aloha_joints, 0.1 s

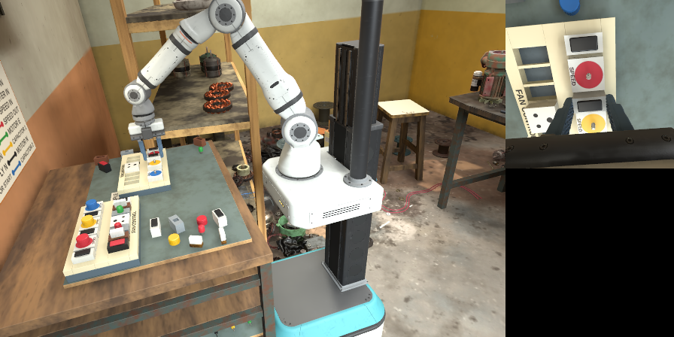R joints 20 24 106 0 51 72, 535 -169 74, -1 0 -100, -100 2 1, 45. Torso joints 434. Base. Camera 485 962 566, -23 -85 -47, -95 30 -7
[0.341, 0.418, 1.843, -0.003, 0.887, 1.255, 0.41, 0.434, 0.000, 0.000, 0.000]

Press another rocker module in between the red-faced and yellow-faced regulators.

[0.341, 0.440, 1.852, -0.002, 0.858, 1.255, 0.32, 0.434, 0.000, 0.000, 0.000]
